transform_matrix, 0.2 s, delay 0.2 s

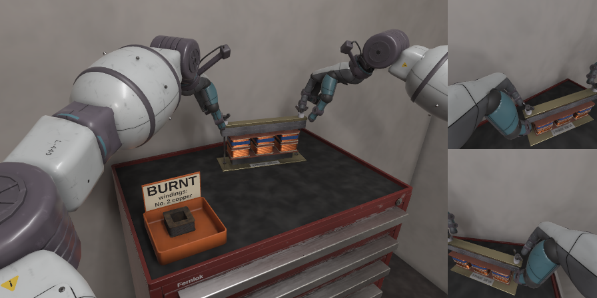R 999 -160 148, 4 43 -90, 100 -2 3, 25, tips 21 27 153, 22 90 155, 9 54 92. L 1003 108 149, 2 -42 -91, -100 2 -3, 25, tips 21 -27 153, 22 -89 155, 9 -54 93. Camera 235 292 455, 86 -23 -45, -25 -97 0
right matrix: 0.003 0.999 0.039 0.999 0.905 -0.019 0.425 -0.160 0.426 0.034 -0.904 0.148; gripper: 0.025; thumb: 0.021 0.027 0.153; index: 0.022 0.090 0.155; middle: 0.009 0.054 0.092
left matrix: -0.032 -0.999 0.016 1.003 -0.906 0.023 -0.424 0.108 0.423 -0.028 -0.906 0.149; gripper: 0.025; thumb: 0.021 -0.027 0.153; index: 0.022 -0.089 0.155; middle: 0.009 -0.054 0.093

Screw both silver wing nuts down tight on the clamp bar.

right matrix: 0.007 1.000 0.030 0.992 0.945 -0.016 0.326 -0.159 0.327 0.026 -0.945 0.198; index: 0.022 0.089 0.154; middle: 0.008 0.054 0.092
left matrix: -0.022 -1.000 0.013 0.997 -0.946 0.017 -0.323 0.106 0.323 -0.019 -0.946 0.199; gripper: 0.024
